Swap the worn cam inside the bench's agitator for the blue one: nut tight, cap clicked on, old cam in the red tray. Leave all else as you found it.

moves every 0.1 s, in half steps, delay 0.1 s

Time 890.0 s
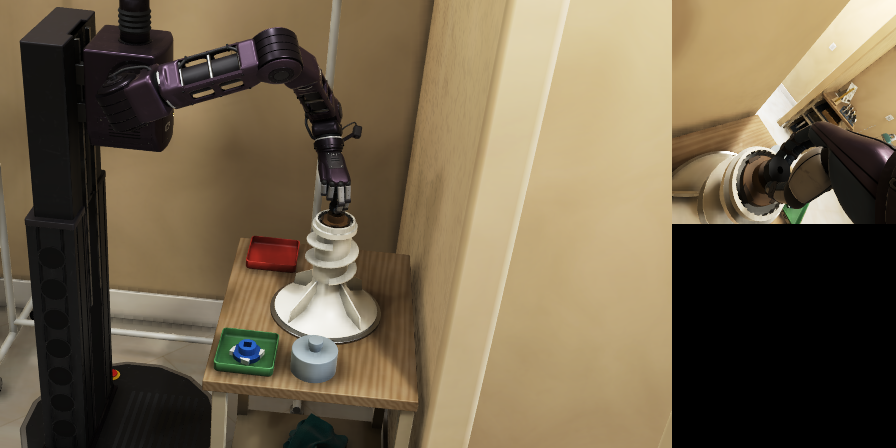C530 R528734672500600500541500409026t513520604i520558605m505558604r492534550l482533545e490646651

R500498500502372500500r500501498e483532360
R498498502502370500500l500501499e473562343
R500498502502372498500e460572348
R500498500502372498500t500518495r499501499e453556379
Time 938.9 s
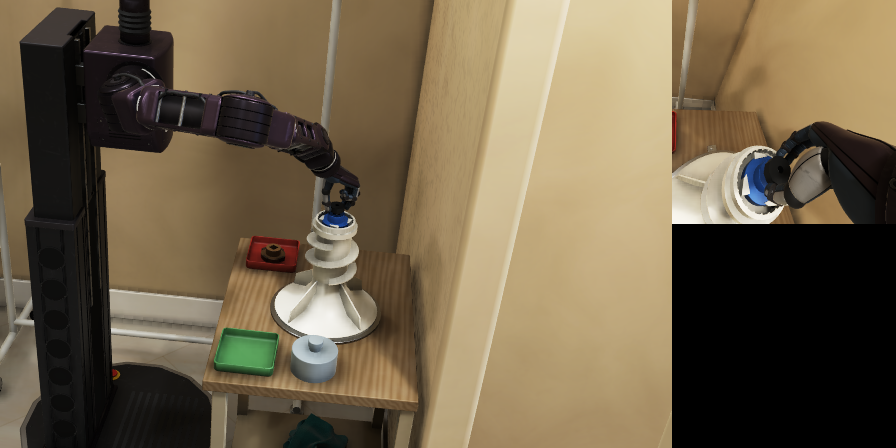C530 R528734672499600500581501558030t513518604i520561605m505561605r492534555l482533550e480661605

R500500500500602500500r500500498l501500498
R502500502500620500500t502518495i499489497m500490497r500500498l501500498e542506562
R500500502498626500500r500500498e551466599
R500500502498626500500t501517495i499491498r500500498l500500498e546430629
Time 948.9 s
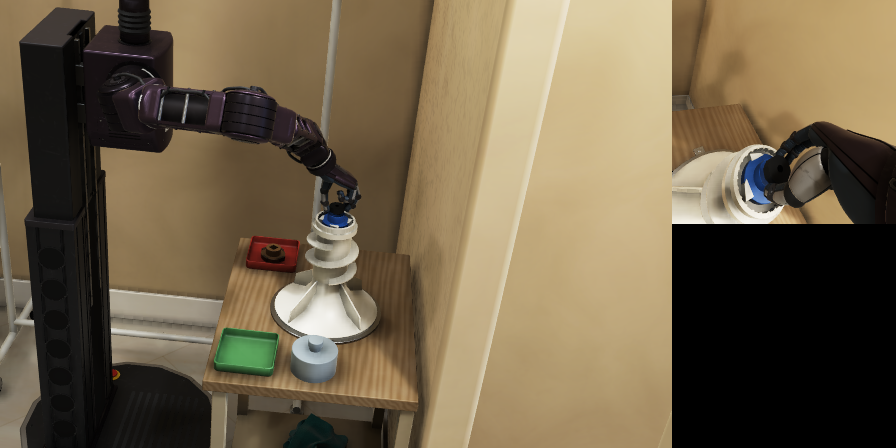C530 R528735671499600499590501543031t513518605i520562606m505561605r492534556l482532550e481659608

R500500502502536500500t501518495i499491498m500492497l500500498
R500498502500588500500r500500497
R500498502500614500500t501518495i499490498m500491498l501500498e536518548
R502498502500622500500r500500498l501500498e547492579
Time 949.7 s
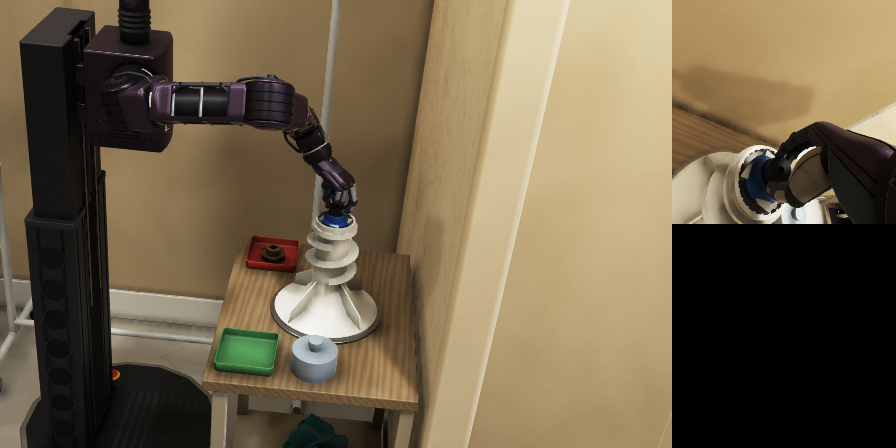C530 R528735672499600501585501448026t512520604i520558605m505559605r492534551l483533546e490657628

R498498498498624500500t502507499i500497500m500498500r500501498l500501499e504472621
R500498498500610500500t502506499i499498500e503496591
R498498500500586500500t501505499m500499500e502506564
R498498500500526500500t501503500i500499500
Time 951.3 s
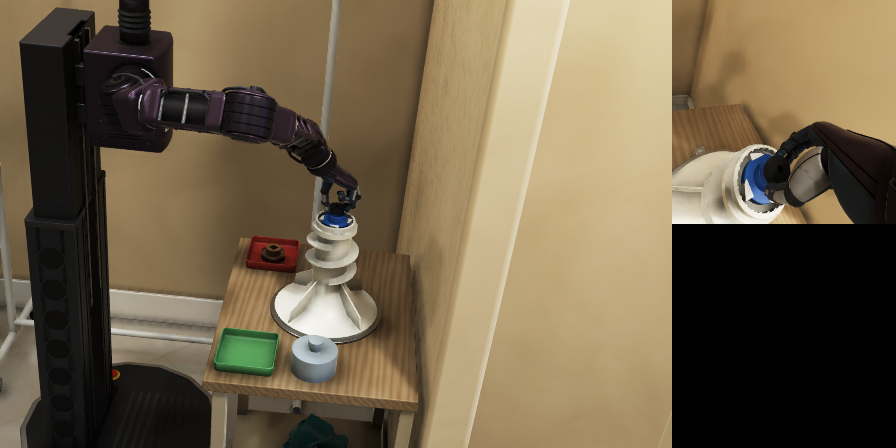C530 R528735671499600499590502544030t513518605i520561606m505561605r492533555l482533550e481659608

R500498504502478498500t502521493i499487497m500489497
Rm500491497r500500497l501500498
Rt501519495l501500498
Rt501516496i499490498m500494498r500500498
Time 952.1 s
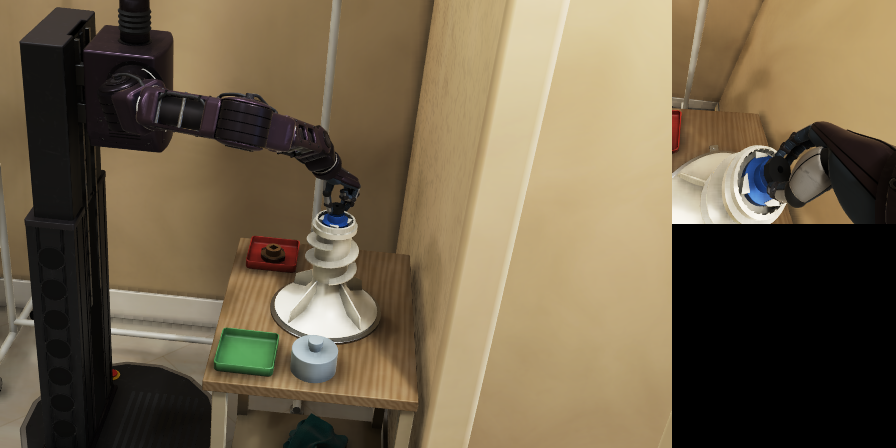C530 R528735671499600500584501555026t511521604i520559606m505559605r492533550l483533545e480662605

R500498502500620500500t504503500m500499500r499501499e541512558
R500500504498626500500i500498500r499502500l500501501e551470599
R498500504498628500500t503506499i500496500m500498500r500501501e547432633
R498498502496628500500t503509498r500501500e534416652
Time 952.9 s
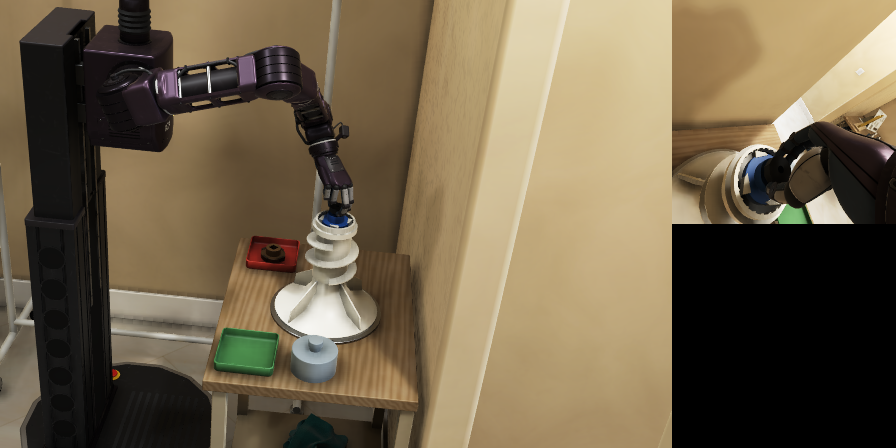C530 R528735672499600501546501411027t512519604i520559606m505559605r492535549l482534545e492650645

R500498500498564500500t501503500i500499500e501506548
R500498500500496498500t500501500i500500501m500500501r500499500l501500500
R500496500500436498500t500499500i500502500m500502500r500500499l500500499
R498498498500398500500t500497500i500504500m500504500e489470451
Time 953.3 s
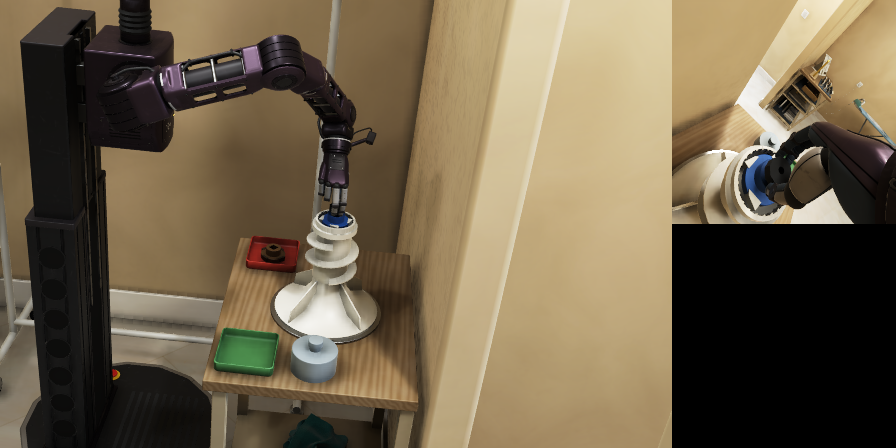C530 R528735672499600500506501400028t512518604i520559606m505559605r492535550l482534545e492650655

R498500500500382500500t500494500i500508500m500507500r500500501l500500501e492490413
R498498502500376500500t500493500i500506500l500500502e491508385
R498498502502376500500t500495500m500503500l500500503e487532368
R496500502502374500500t500499500r500500502e476560349
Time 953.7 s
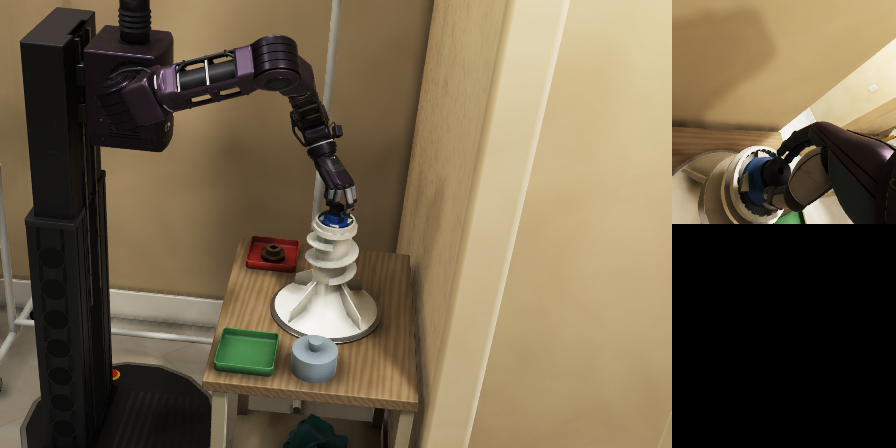C530 R528735671499600500575501434041t512513604i520566606m505566605r492535550l482534546e490647640

R498500502502376498500t500507500i500495500m500495500r500499505l501499504e464568354
R500498498502378498500t500506500e454560375
R500498500502382498500t500505500i500494500m500495500e456534411
R500500500502400498500t500504500i500495500m500496500e469518447
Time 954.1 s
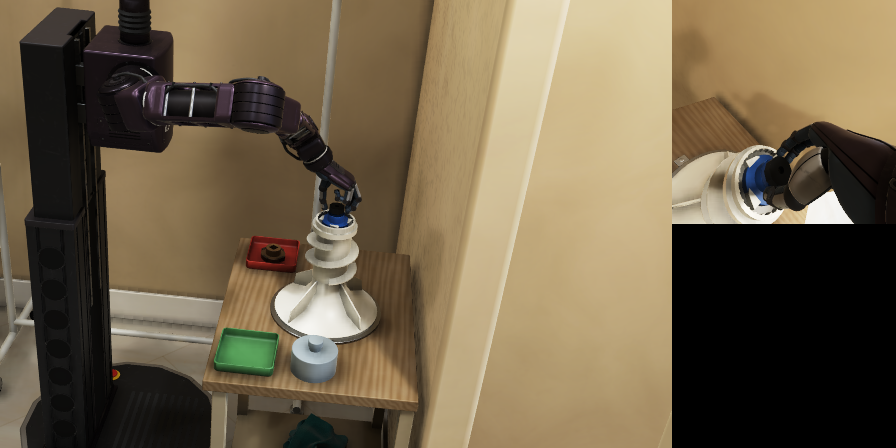C530 R528735672498600500599502516035t512515604i520563606m505563605r492534554l482533550e484658612

R500500502502438498500t500502500i500497500m500499500e483516470
R500500502500506500500t501508499i499495499m500496499r500500499l500500499
R498500502500566500500t501516496i499492498m500493498r500500497l500500498
R500500502500604500500t502521494i499490497m500491497
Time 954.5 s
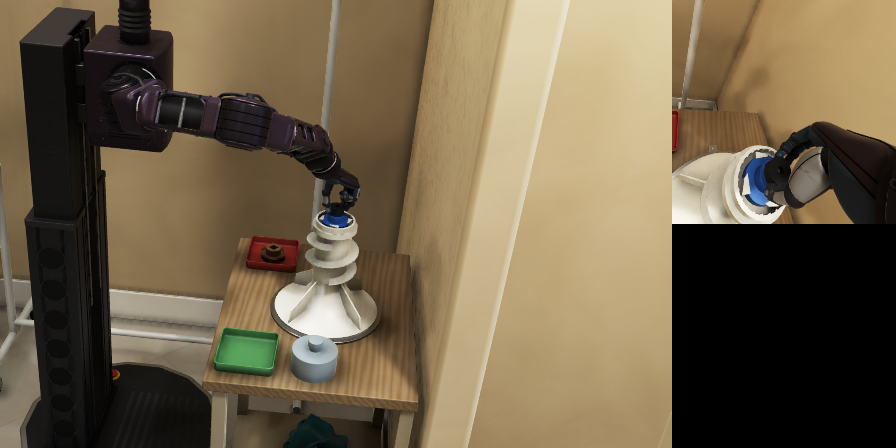C530 R528735671499600500584501554029t512518605i520560606m505560605r492534555l482533550e480662605

R500498502500620500500t502517495m500492497l501500498e540506560
R500500502498624500500i498490497m500491497r500500498l501500498e549468597
R500500502498626500500t502515496i498491498r500500498e546434629
R500498500496626500500t502514497i499492499m500493499r500500498l500500498e534422648
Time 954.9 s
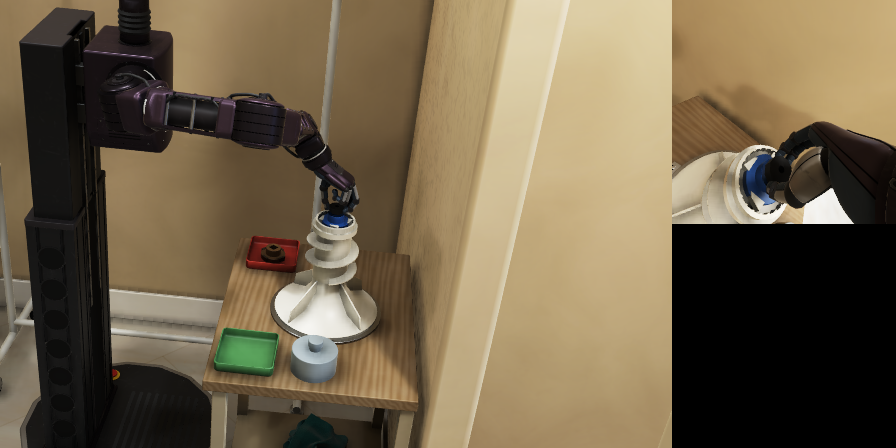C530 R528735672499600501598502479026t512520604i520558605m505559605r492534552l483533548e487663617

R498498498496628500500i499493499r500500498l500500498e520434651
R498498498498626500500t502512498i499494499m500494499r500500498e507458633
R498498498498618500500t502509498i499496499m499496499r500500498l500500498e504486605
R498498500500600500500t502507499i499497499m499498499r500501498e503502577
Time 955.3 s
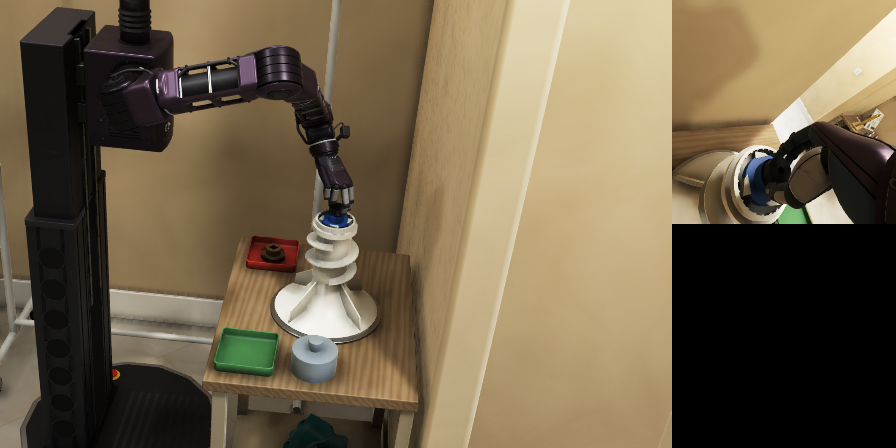C530 R528735672499600500545501411026t512519604i521558605m506558605r492533550l482533545e492650646

R498498500500562500500t501505499i499498499m500499499r500501500
R498498500500494500500t500501500i500499500m501500500r500500501l500500501
R498498500500434500500t500499500i500502500m501501500
R496498500500396500500t500497500i500504500m500504500e488468453
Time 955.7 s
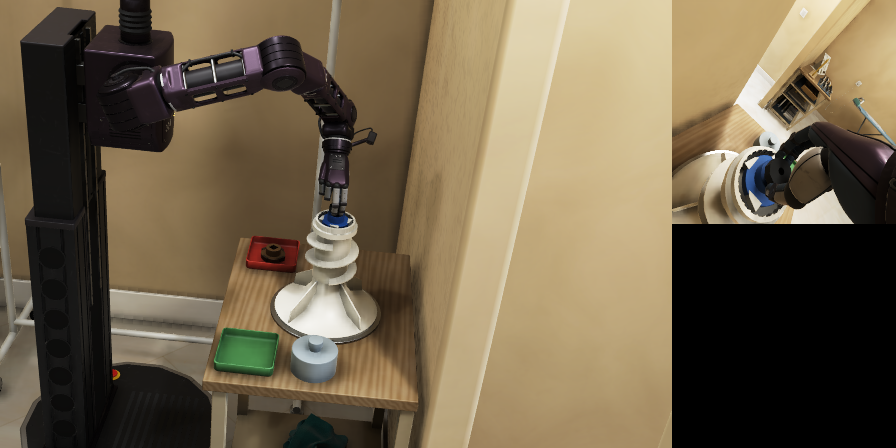C530 R529735671500600500505500400028t512517604i520558605m505559605r492534549l482533544e492650655

R496500500500380500500t499494500i500509500m500508500r500500501l500500501e490486413
R498500502502374500500t500494500r500500503l501499502e491508385
R498500504502374500500t500497500r500500503e485530366
R498498504502376500500r500500503l500499502e474556349
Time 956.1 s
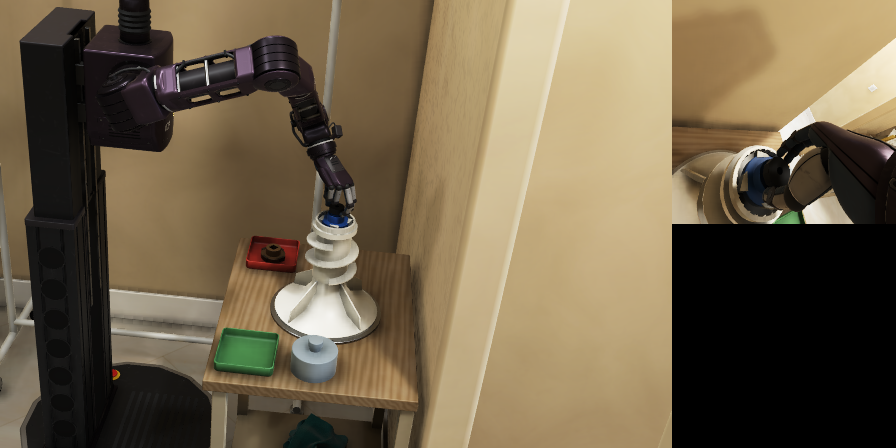C530 R528735671499600500575501434041t512512605i520565605m506565605r492534550l482533546e490647640

R498500502502376498500t500507500i500495500m500495500r499500504l500500503e462572350
R498498500502376498500e454558375
R498500500502382498500i500495500m500495500l500501502e456530413
R500498502502398498500t500502500e469516449
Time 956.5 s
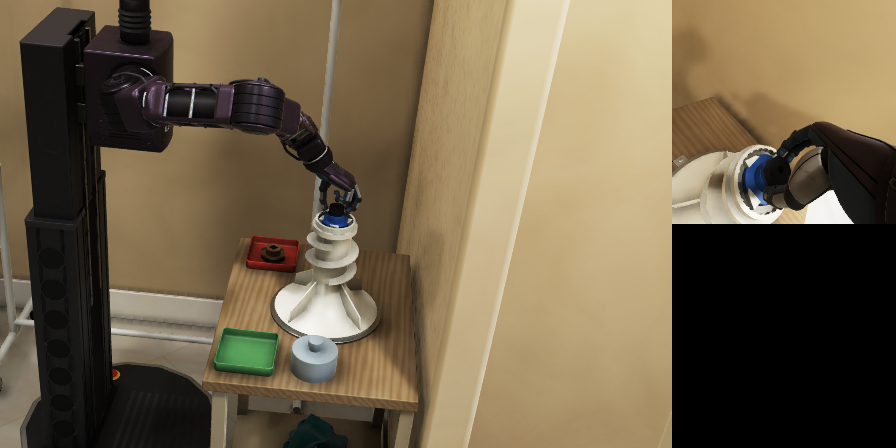C530 R528735671499600500599501516035t512515605i520563605m506563605r492533555l482532549e484658612

R500498502502438498500t501506499i499497499m500497499r500500499e481516468
R500498504502506500500t501513497i499493499m500494498r500500498l500500498
R498500502500566500500t502520494i499490498m499491497r500500497l501500498
R498500502498604500500t502520494i499489498m499490497
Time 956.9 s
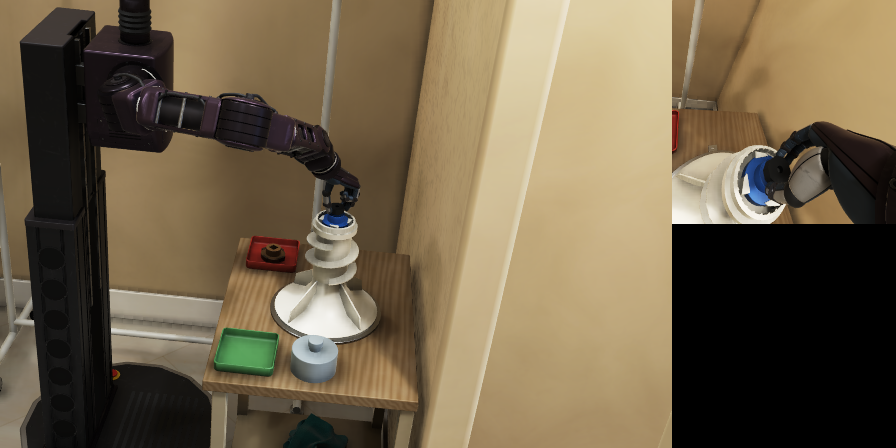C530 R528735671499600500584501554028t512520604i520561605m506560605r491534555l482533550e480662605

R500498502500620500500t503520494i499488497m499488496r500500498l501500498e542510562
R500500504500626500500m500490497r500500498e551468599
R500500504498626500500t503517495i498490498m500492498r500500498l500500498e548434631
R500500502496626500500t504515496i498493498m500494498r500500498l500500498e534422650
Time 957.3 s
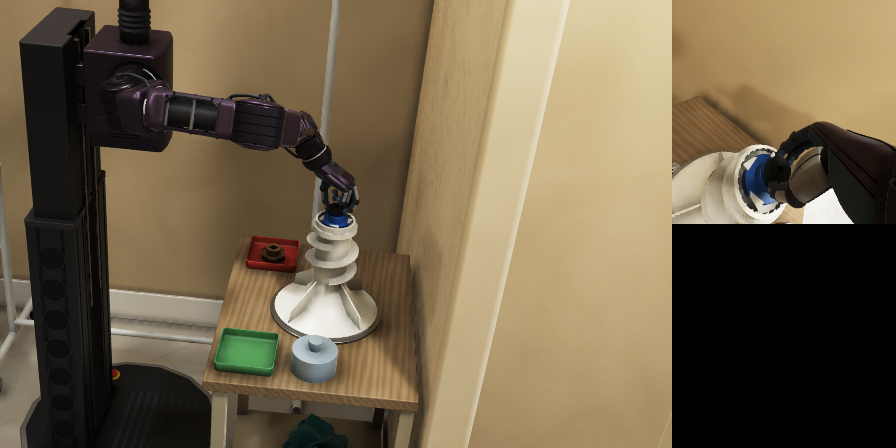C530 R528735671499600501598502479025t511521604i521559605m505558604r492533552l482533547e487663617

R500498500496626500500t505511498i498494499m500495499r500500498e520434651
R500498500496628500500t505509498i499495499m500496499r500500498l500501498e509458635
R500498500498622500500t504508498m501497499r500501498e505486611
R500498500498604500500t503508499i499496500m501498500e502502583
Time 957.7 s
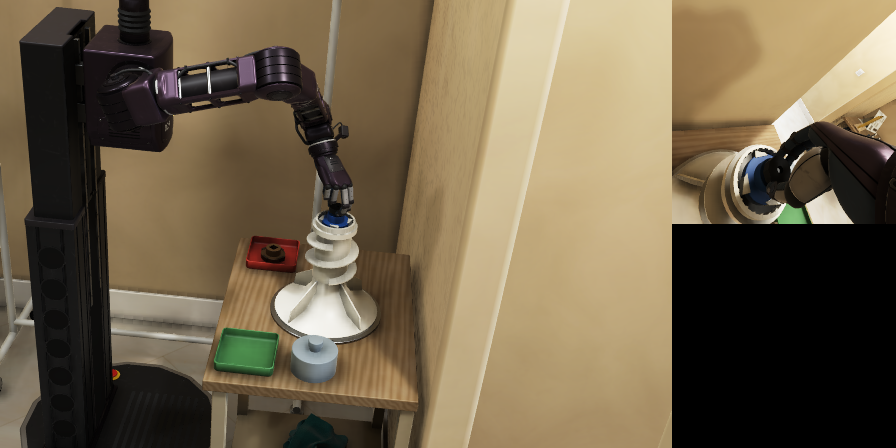C530 R528735672499600500546501411026t512520604i520559605m505558605r492533550l482533545e492650645

R502498500500564500500t501505500i500498500m500499500
R502498500500496500500t500501500i500500499m499500500r500499501
R502498500500436500500t501499500i500502500m499501500l500499501
R500500500500398500500t501497500i500504500m500503500e488468457
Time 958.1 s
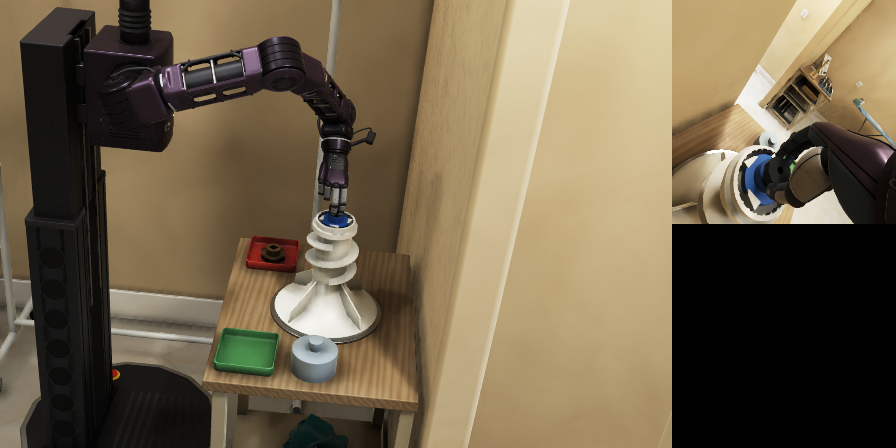C530 R528735672499600500506500400027t511519605i520559605m505559605r492534549l482534544e492650655

R498500500500382500500t501494500i500507501m500507500r500500501e490484417
R498500500502376500500t500494500i500505500m501506500r500500503l500500501e491508389
R498498502502376500500e485528366
R498498504502376498500t500498500m501502500l500501503e475556347
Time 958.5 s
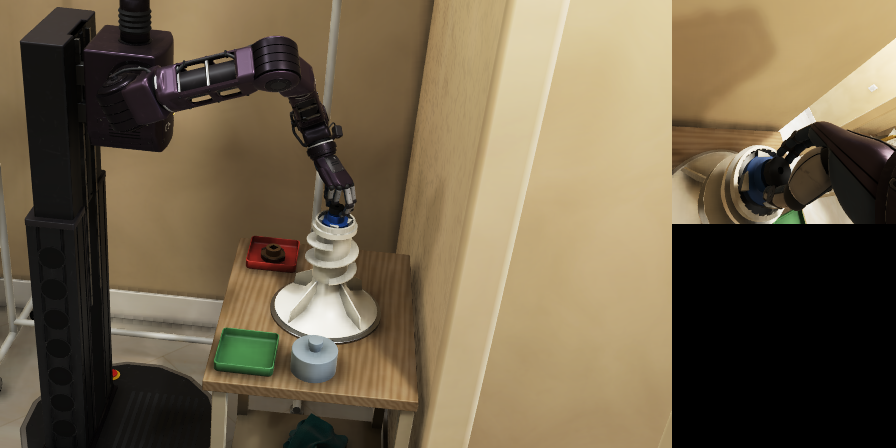C530 R528735671499600500575501434039t512513605i520566606m505565605r492533550l482533545e490647640

R498498502502374498500t500507500i500495500m500495500r500501504l501500505e462570350
R498500498502376498500t500506500m500495500e454556377
R498500498500382498500t500506500i500495500m500495500e456530413
R500498502500398498500t500502500i500499500m500499500e469516447
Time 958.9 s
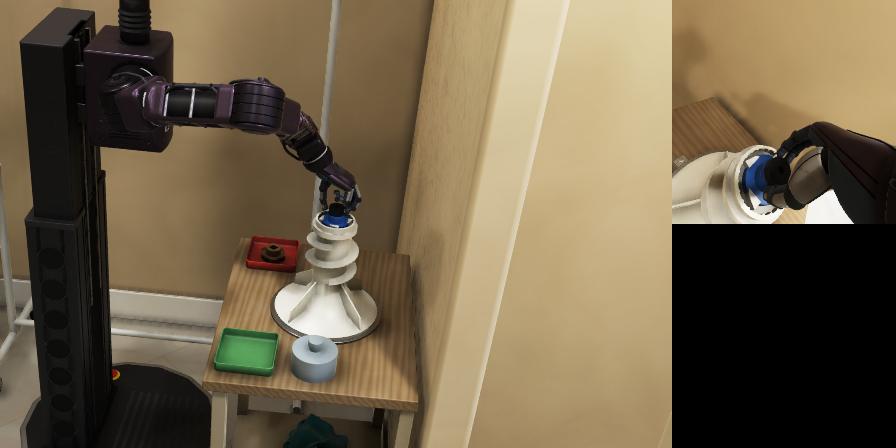C530 R528735671499600500599501515034t512516605i520562605m505562605r492534555l482533550e484658612

R500498502502426498500t501507498i499496499m500497499r500500499l500500499e483510472
R502498502502460500500t501515496i499493498m500494498r500500497l500500498
Rt502523493i499488497m500489496
Rt501521494l501500498
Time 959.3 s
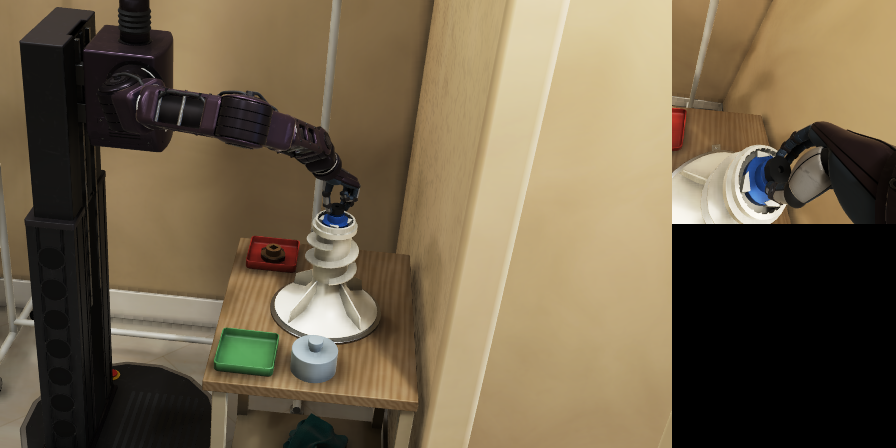C530 R528735671500600500576500564027t513520604i520560605m505560605r492534554l482533549e480660606

Rr500500498l501500498
Rm499492498r500500498
Rt501519494i499491498r500500498l500500498
Rt500517495i499492498m500494498r500500498l500500498
R498498504t500514496i499493499m500495498r500500498
Rt500512497i499494499m500496499r500500498l500500498
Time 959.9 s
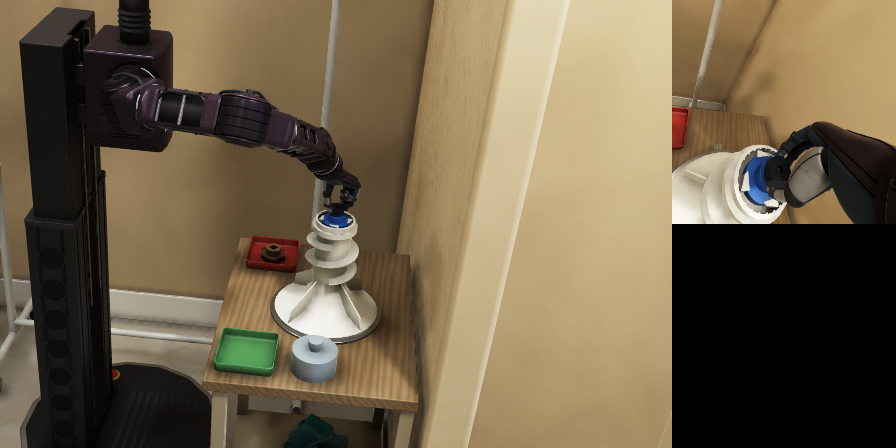C530 R528735671499600500576501565025t513521604i520559605m505558605r492534550l482533546e480660606

Rt500511497r500501498
Rt500510498i499495499m500496499
Rm500497499l500501499
R498498504500502500500r499501499
R498498502500528500500
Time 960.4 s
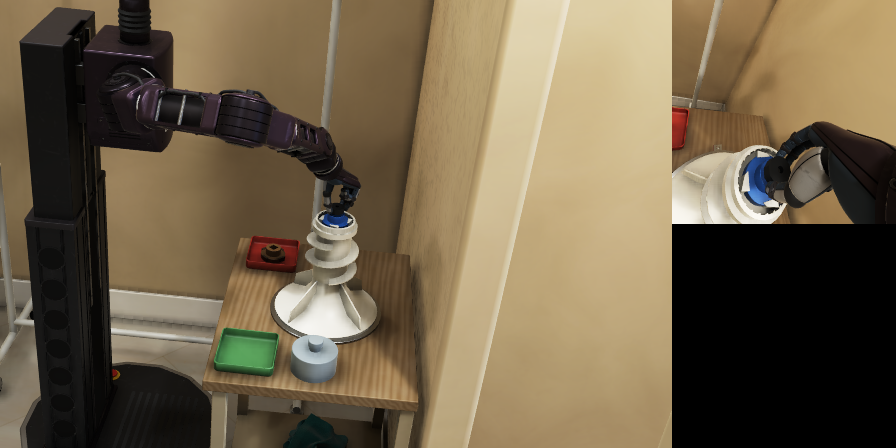C530 R528735671499600500576501565027t513520604i520559605m505559605r492534548l482534544e480660606

R498500502500562500500
R500500502500594500500
R500498502500612500500
R500500504498622500500e547494577
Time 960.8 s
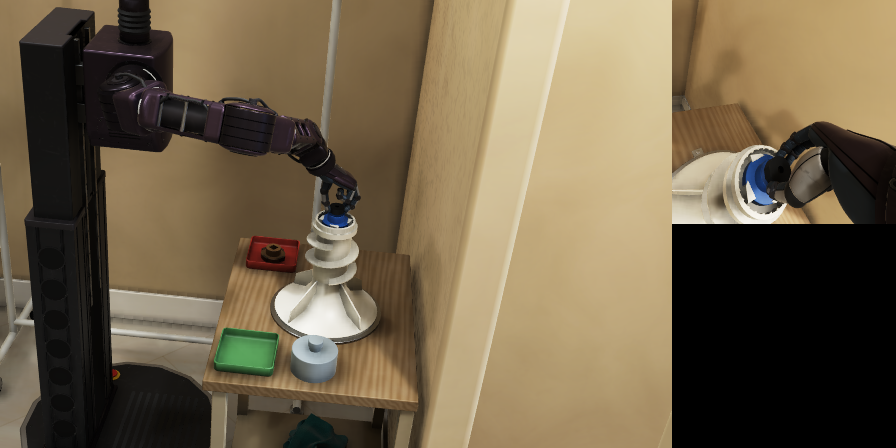C530 R528735672499600500598501522026t512520604i520559605m505559605r491535548l482534543e482664607

R500500504498624500500t502509498i500496499r500501499l500501499e549446615
R500500502498626500500e541418643
R500498500496626500500e525424653
R500498498496628502500t504510498m500495499e512442646
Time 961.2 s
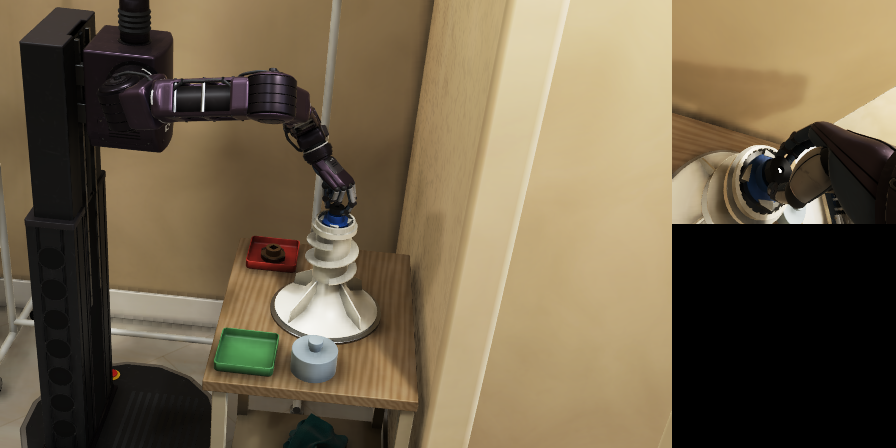C530 R528735672499600501580501440027t510520604i520559605m505559605r491536547l482535543e490657627

R500498498498626502500t505512497i499495499e504472623
R500498500498612500500t507513497e504498589
R498498500498588500500t506511498i498496499e502506564
R498498500500528500500t503504500i499498500m500498500
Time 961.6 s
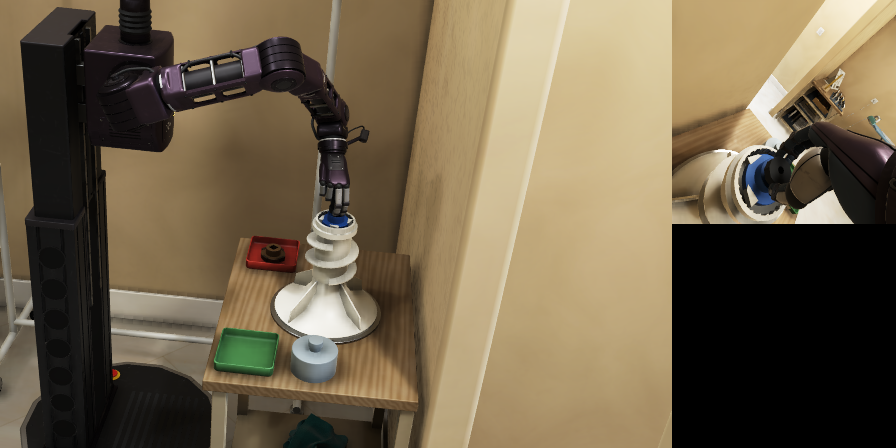C530 R528735672499600500509500400025t509521604i521559605m505559605r491536547l482535542e492650652

R502498500500462498500t501498500i500501500m500502500
R502498498500412498500t501496500i501503500m500504500e490470463
R500498500500386500500t501495500i501505500m500506500e491480427
R498500502502378502500t502493500i500506500m500507500r500499503l500499503e492502393
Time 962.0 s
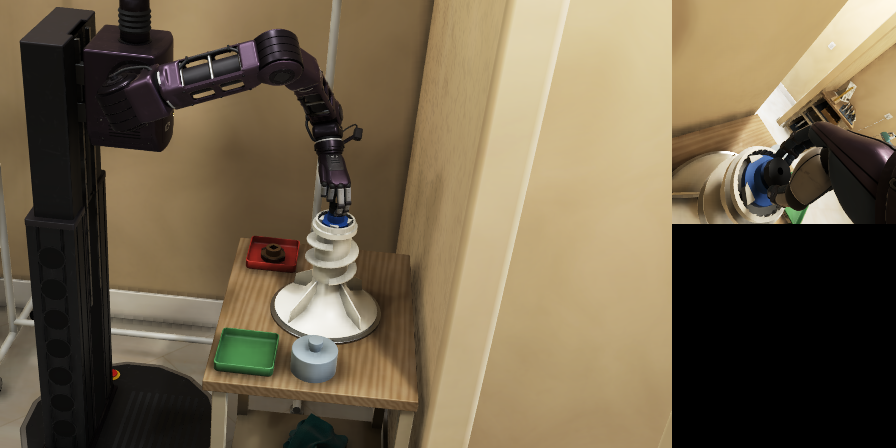C530 R528735671500600500540500408031t509517604i521561605m505561605r491536547l482535542e491647653

R498500502502376500500t503494500e488516376
R498498502502374500500t502497500r500498506l501498505e480540355
R496498504502374500500t502505500i499497500m500496500r500499507l501498505e469568344
R498498502502374498500i499495500e457570359
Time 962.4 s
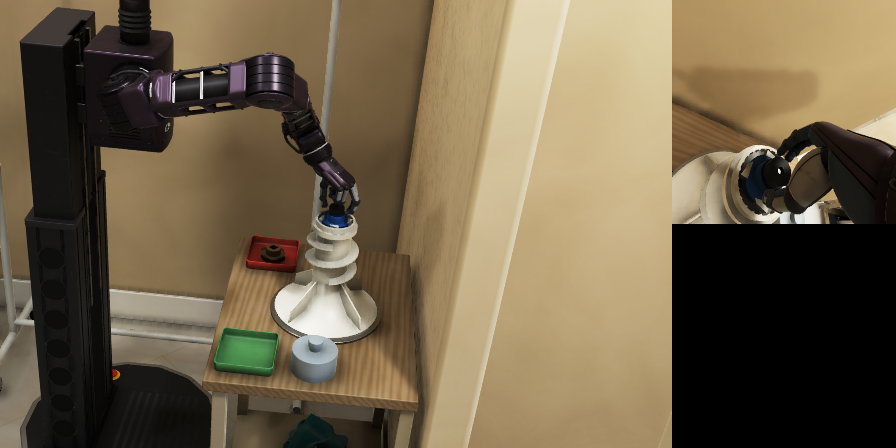C530 R528735672498600500596502472042t512512604i520566605m505567605r492534551l482533547e489650630

R500500498502376498500t501506500m500495500e454542395
R498498500502390498500t500504500i500496500m500495500e464518436
R498498502502410498500t500499500i500501500m501500500e476512461
R500498504502444498500t500505499i500497499m500498499r500500499l500501500
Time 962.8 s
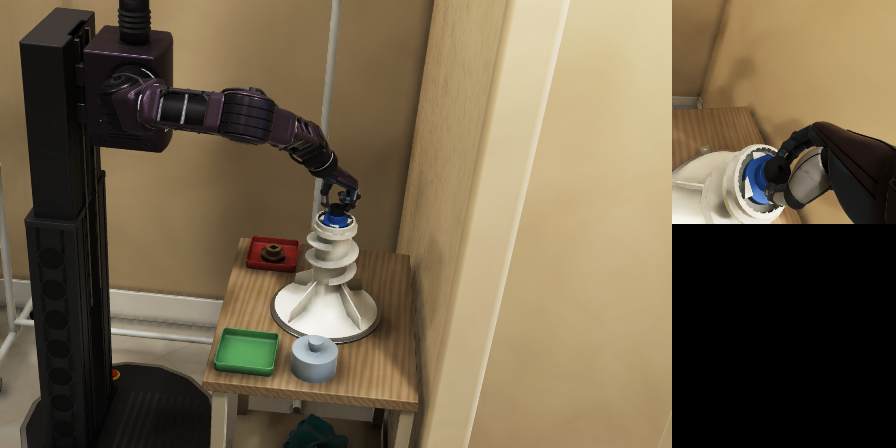C530 R528735671499600500586501551030t513518604i520562605m505561605r492534556l482532550e481659608

R500498502502476498500t501513497i499494499m500494498r500500497l500501498
R500498502t502522494i499489498m499489497l501500498
R500498502m500491497l501500498
Rt501521494i499490498m500491497r500500498l501500498
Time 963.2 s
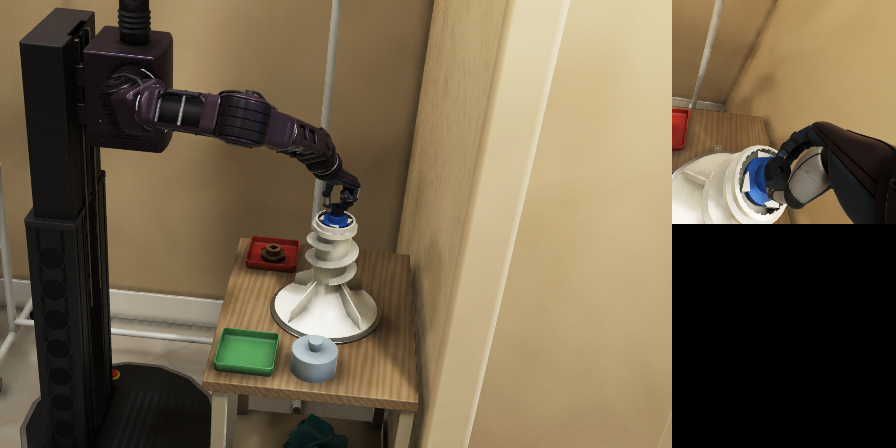C530 R528735672499600501576500565026t514520604i520559605m505558605r492534553l482533548e480660606

Rt502530489i499486496m500486495r500500498
R500498502500502500500t504542478i498478492m499479491r500500498l500500498
R500498502500510500500t505543476m499479490r500500498l500500498
R500498502498522500500t505544475i496476491m500477490r500500498
R500498502498532500500m501477489r500500498l500501498
R502498500500538498500t505542477m503478490r500501498
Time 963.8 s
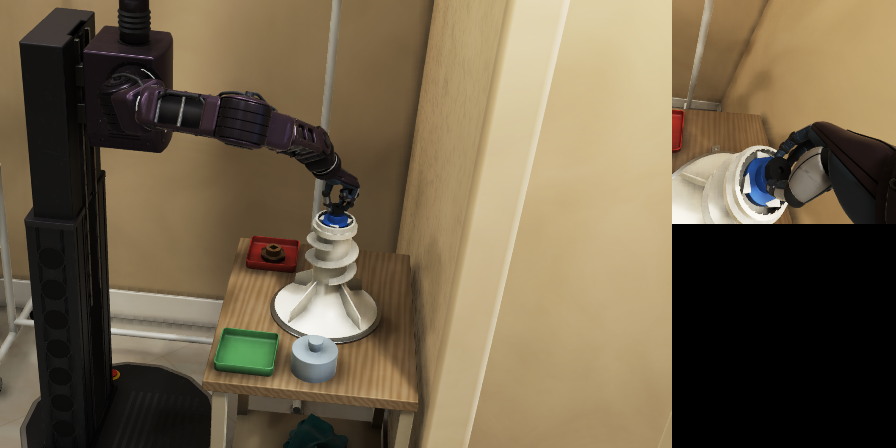C530 R528735672499600500580500559023t513521604i520557605m501557604r492534550l482533545e480661606

R502498496500542498500t505541479i501477492m506481491
R502498496500544500500t505539481i502479493m506482492r500501499l500501499
R502500496500540500500t505536483i501481494m505482492r500501499
R500500498498530500500t505534486i499484495m503483493
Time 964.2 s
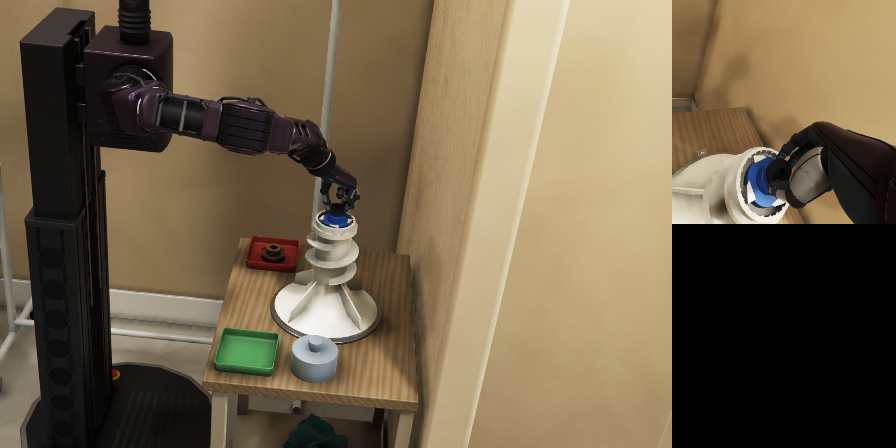C530 R528735672500600501593500536023t510521604i519556605m502557605r492535548l482534543e481664606

R500500498498522500500t506529489i498487496m501485494
R500500496500518500500t507525491i498489496m501487495r499501499
R500500496500516500500t507523493i498491497m500489496
R500500496498514500500t508521494m499488496
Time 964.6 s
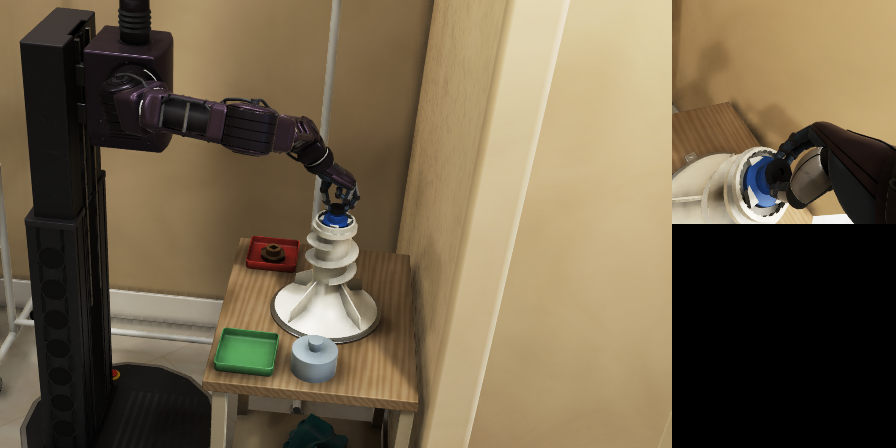C530 R528735672500600501598500520024t508521604i521556605m506559605r492535547l482535543e482665608

R500500498498520500500t509524492i497490497m498486495
R500500498500530500500t510527490i497488496m498485494
R500500496500536500500t512531488i497487496m499483493
R500500496498530500500t513532486i497486495m499482492
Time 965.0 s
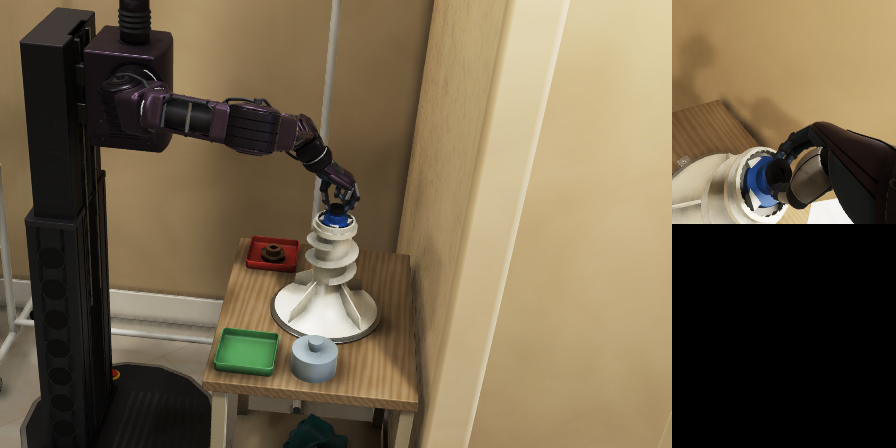C530 R528735672500600501600500507024t506521604i521556605m506559606r491536547l482535543e484666610

R498500500500488500500
Rt515533486
hold
hold
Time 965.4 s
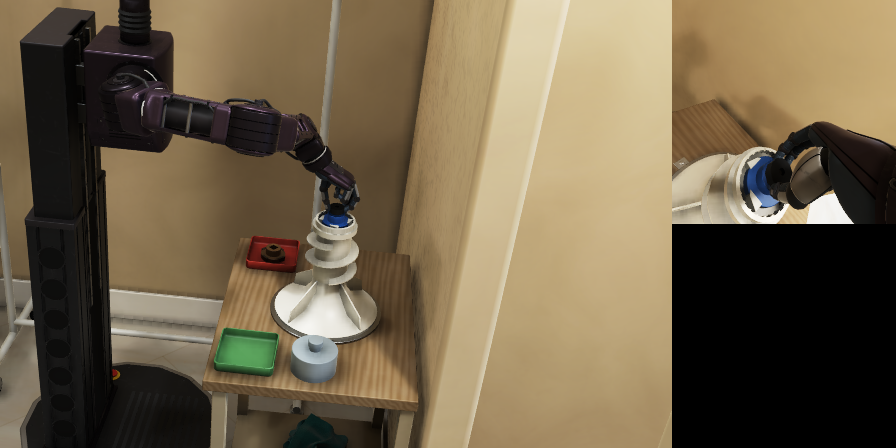C530 R528735672500600501600500507023t508521604i521556605m506559605r491536547l482535543e484666610

hold
Rt507517495i498492498m499491497
Rt501500500i500500501m500499500
Rt500498500i500502500m500502500
Rt500496500i500504500m500504500
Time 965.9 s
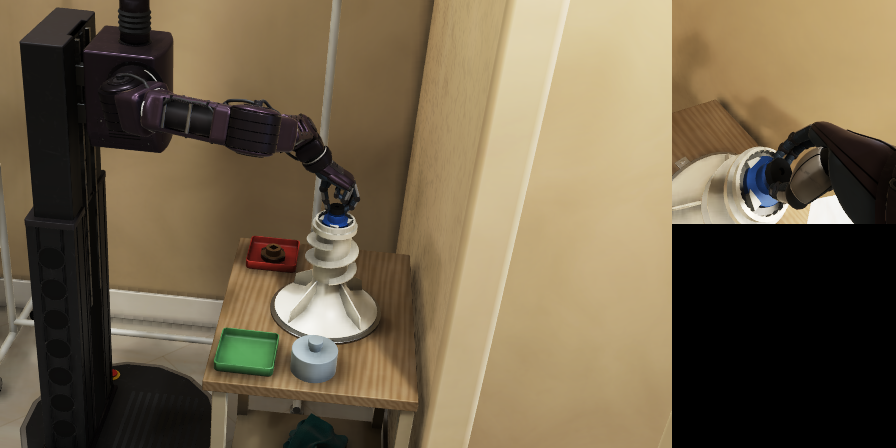C530 R528735672500600501600500507025t508520604i522556605m506560605r491536547l482535543e484666610

Rt501490500i500511500m500510500r500500501l500500501
Rt503489500i500513500m500510500r501497503l501498502
R498498504t503493500i498509500m500505500r500498505l500498504
Rt503498500i498503500r500499503l500499503
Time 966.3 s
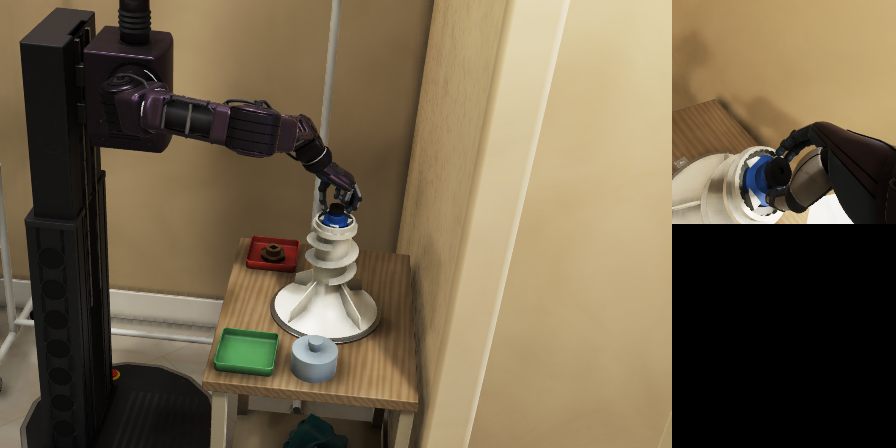C530 R528735672500600501600500507043t509511604i522566606m506568606r491535548l482534544e484666610

Rt502501500i499499500r500500502l500500502
Rr500500502l500501503
Ri500499500
R500498502r500500502l501500501
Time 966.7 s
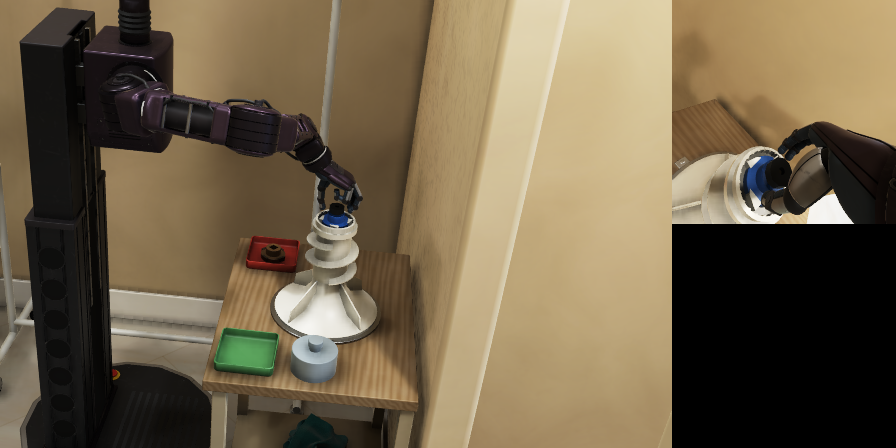C530 R528735672500600501600500507047t512510604i520569605m506569605r492534552l482533547e484666610

R500496502r500500502l501500501
R498490502
R498480502r500500502l500500501
R498464502l500499501
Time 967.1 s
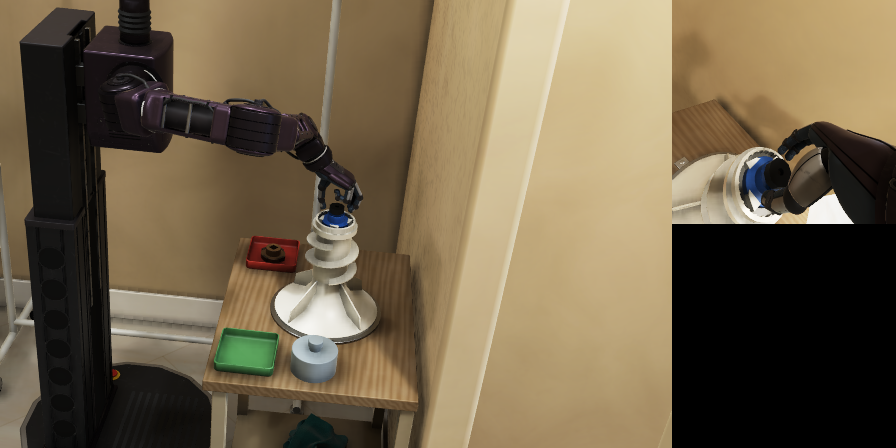C530 R528734672500600501600500507046t513510604i520568605m506569605r492534554l482534549e484666610

R495458489501498494500
R493460469501496486500
R488472439502494476500
R482486412503492466500
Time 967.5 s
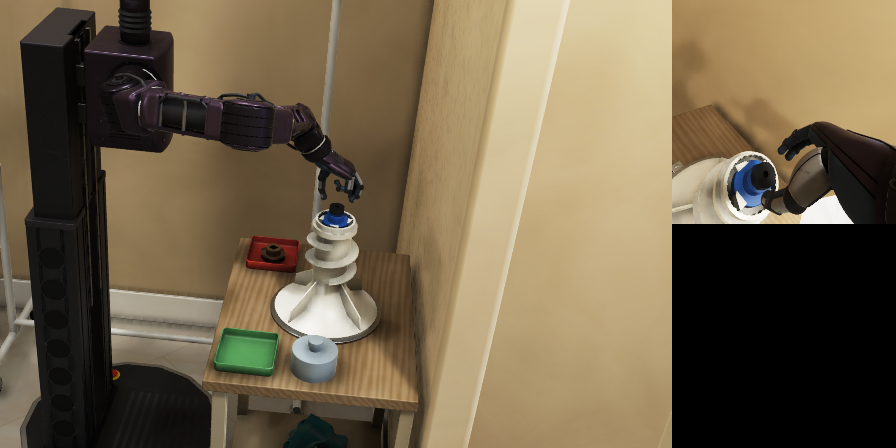C530 R528727669504600502600495508046t513510604i520568605m506569605r492534556l482533550e480662606

R480498398504490460500
R478506397504490460500
R482514414501492470500
R487520443500494482500
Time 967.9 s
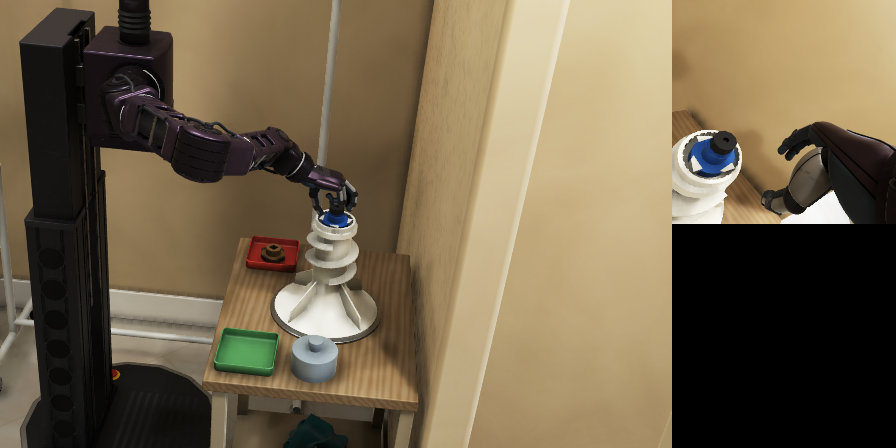C530 R525726649530595506594470514046t513510604i520568605m506569605r492534556l482533550e460670586

R493522463501496492500
R495524465501498494500e432588477
R496524461501498494500e433586486
R493532451e431576489
